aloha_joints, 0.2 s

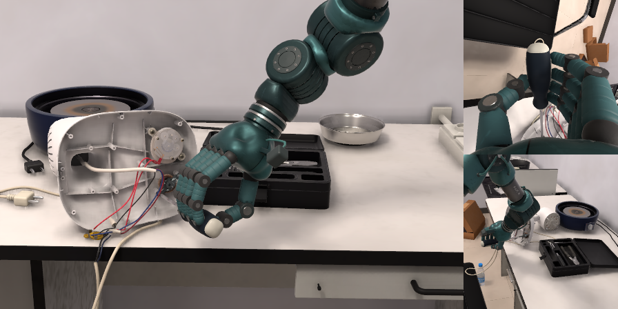R joints -28 44 108 -45 25 -62, 379 434 89, -36 54 -76, -22 75 63, 24, tips 0 -24 145, 35 19 146, 12 19 146, -12 18 146, -35 16 146. Camera -571 403 510, 94 -1 -33, 0 -100 2
[-0.481, 0.773, 1.884, -0.786, 0.431, -1.081, 0.19, 0.000, -0.024, 0.145, 0.035, 0.019, 0.146, 0.012, 0.019, 0.146, -0.012, 0.018, 0.146, -0.035, 0.016, 0.146]

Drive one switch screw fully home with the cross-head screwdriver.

[-0.428, 0.816, 1.899, -0.890, 0.376, -1.117, 0.07, 0.000, 0.004, 0.133, 0.035, 0.006, 0.142, 0.012, 0.005, 0.140, -0.012, 0.007, 0.143, -0.035, 0.005, 0.142]
